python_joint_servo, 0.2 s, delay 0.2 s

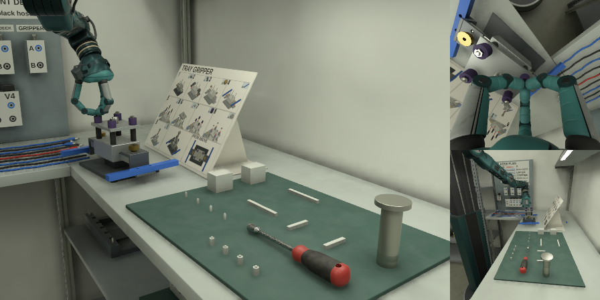R joints -80 53 30 -29 -112 -48, 217 483 148, 1 0 -100, -55 84 0, 5, tips 0 -10 136, 9 5 136, -10 6 137. Torso joints 844. Base. Camera 197 -730 361, 29 92 -26, 95 -30 0
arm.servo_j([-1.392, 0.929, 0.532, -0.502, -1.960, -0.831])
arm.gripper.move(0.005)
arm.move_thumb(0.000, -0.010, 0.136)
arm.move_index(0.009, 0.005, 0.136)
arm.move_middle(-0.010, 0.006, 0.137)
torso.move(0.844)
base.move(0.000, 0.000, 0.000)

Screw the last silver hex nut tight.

arm.servo_j([-1.421, 0.753, 0.893, -0.670, -1.861, -1.332])
arm.gripper.move(0.008)
arm.move_thumb(0.000, -0.013, 0.136)
arm.move_index(0.010, 0.006, 0.137)
arm.move_middle(-0.011, 0.006, 0.137)
